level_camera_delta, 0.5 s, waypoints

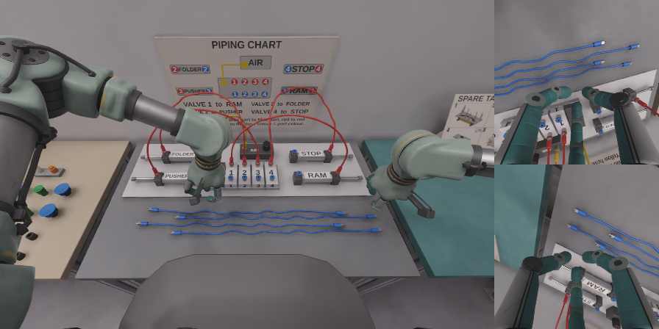R 375 522 311, 19 97 18, -98 17 12, 21, tips 0 -18 146, 16 9 146, -16 9 146. L -123 522 324, -20 98 2, -93 -18 -33, 20, tips 0 18 147, 16 -9 147, -16 -9 146. Base. Head 0 50. Camera 670, 0 77 64, 100 0 0

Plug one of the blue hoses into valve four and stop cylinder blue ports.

R505507467500463471501t500500500i500500500m500500500 L474508460492515527501t500500500i500500500m500500500 B500500500
